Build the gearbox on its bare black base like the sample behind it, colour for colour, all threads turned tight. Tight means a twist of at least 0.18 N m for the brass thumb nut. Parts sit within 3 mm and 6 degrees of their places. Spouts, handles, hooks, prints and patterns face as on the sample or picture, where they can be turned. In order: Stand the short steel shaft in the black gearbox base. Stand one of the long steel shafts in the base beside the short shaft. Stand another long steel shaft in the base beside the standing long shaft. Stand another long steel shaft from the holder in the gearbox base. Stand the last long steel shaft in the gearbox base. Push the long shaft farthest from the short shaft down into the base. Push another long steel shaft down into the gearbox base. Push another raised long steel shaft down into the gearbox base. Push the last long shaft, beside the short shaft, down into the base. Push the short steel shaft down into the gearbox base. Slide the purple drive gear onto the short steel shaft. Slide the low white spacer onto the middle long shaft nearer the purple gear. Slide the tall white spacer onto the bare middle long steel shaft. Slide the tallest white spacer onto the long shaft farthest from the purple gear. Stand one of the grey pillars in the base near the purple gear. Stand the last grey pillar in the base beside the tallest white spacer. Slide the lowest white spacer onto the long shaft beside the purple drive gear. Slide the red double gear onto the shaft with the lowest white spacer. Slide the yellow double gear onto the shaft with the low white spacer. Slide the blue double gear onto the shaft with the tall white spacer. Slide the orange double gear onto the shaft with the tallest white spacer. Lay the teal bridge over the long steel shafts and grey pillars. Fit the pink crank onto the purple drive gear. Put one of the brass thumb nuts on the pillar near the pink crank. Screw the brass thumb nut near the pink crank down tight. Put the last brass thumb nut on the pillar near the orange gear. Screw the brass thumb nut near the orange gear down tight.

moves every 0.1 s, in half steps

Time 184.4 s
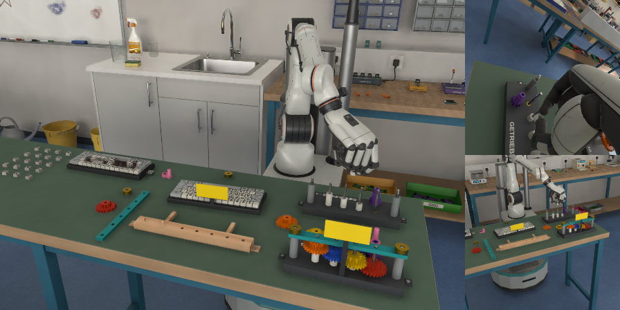C524 R589635512501600500565499424001t524550655i526580658m509564589r486560580l469559572e562552636

R562482440495524498500
R548492454496518500500
R535504467497512499500
R519510480496508497500
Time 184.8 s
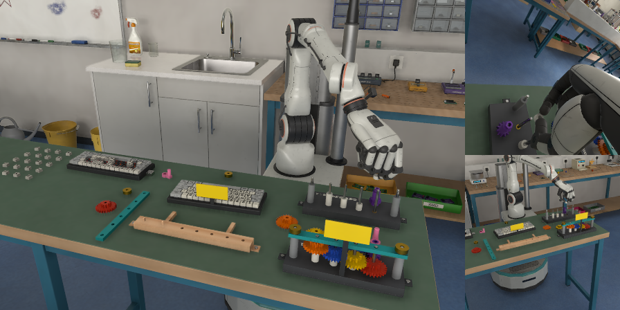C524 R601633501501600500554499416001t524550655i526580658m509564589r486560580l469559572e562552628

R505506493
hold
hold
hold
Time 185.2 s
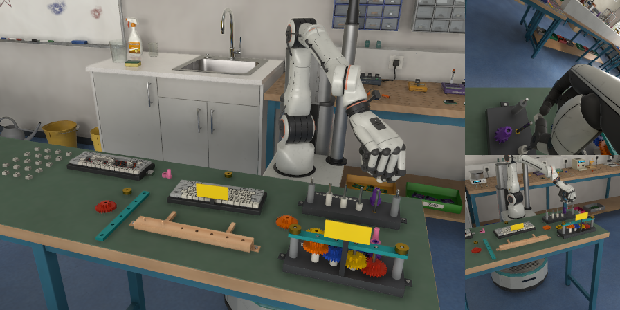C524 R602634500502600498552497415001t524550655i526580658m509564589r486560580l469559572e562552628

hold
hold
R496500502
hold
hold
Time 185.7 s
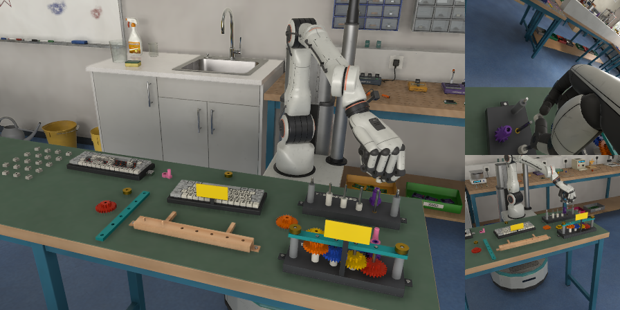C524 R601634500502600498552497415001t524550655i526580658m509564589r486560580l469559572e562552628

R499522503
R500542500499502503500
R500534500
hold
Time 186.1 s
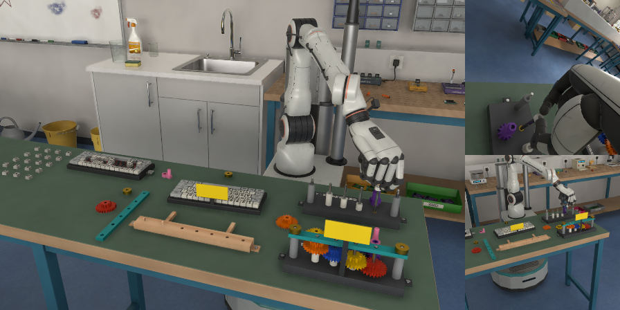C524 R601640500501600498552498414001t524550655i526580658m509564589r486560580l469559572e562552627

hold
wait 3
R500498500
hold
R500498500
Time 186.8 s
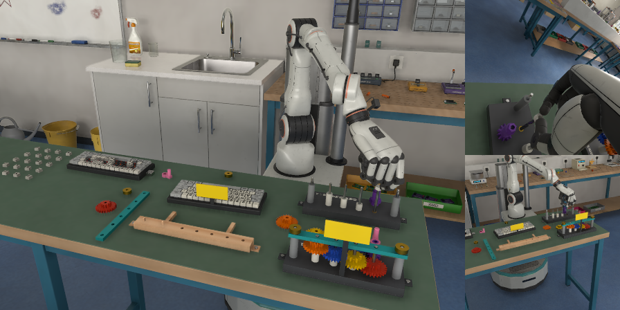C524 R602640500501600497552498414001t524550655i526580658m509564589r486560580l469559572e562552627

hold
hold
R498506501499498498500
R498512501
hold
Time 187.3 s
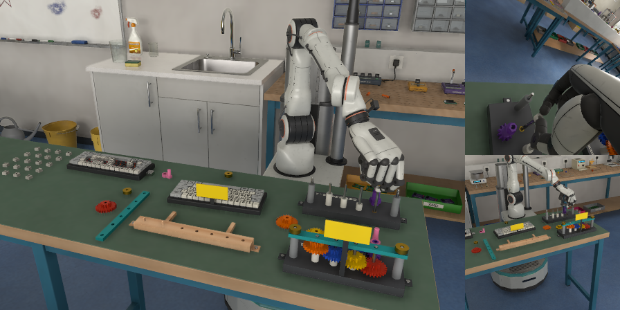C524 R602641499501600497553497415001t524550655i526579658m509564589r486560580l469559572e562552626

R497502504
hold
hold
R497502504
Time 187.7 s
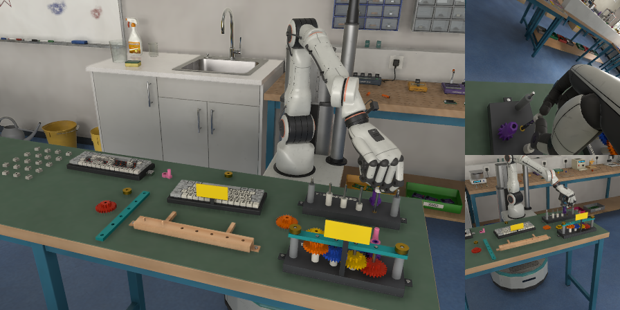C524 R602642500501600497552497415001t524550655i526579658m509564589r486560580l469559572e562552626

R496504504
Ri502492495r499501499l500501500
hold
hold
